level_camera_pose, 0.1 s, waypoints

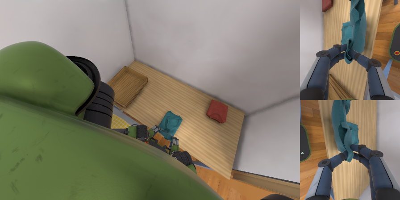R 173 836 85, 10 67 74, 37 -71 60, 0, tips 0 -4 141, 12 9 145, -12 9 144. L 61 836 154, 62 67 41, -38 71 -59, 0, tips 0 2 141, 12 -11 146, -12 -14 144. Base. Camera 1021, 0 89 46, 100 0 0
R543709271510567574537429560000t500500500i500500500m500500500 L515709289562567541462571441000t500500500i500500500m500500500 B500500500

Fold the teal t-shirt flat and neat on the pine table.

R543709271509567573537429560001t500513493i500486494m500490495 L516709289562567541463571440000t500488492i500517493m500509496 B509500500
